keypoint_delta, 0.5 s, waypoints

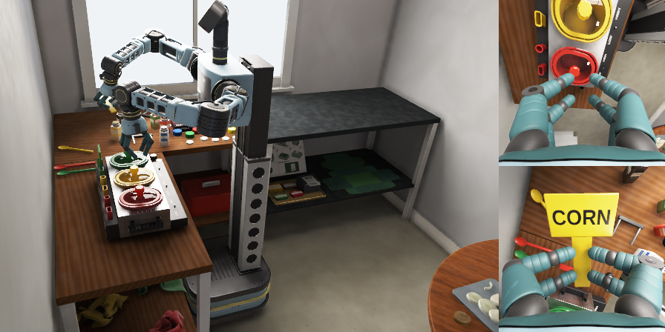R -591 774 1840, -21 95 22, 74 0 67, 13, tips 19 -15 108, 19 15 108, -19 15 108, -19 -15 108. L -343 722 1332, 7 100 5, 85 -8 52, 20, tips 19 18 131, 19 -18 131, -19 -18 131, -19 18 131. Base. Camera 1013, 3 49 87, 100 -6 0

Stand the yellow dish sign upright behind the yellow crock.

R557486456470488450422488446t500502499i500497498m500496498r500503498 L452481528495463602537493566t500501500i500500500m500500500r500500500 B500500500
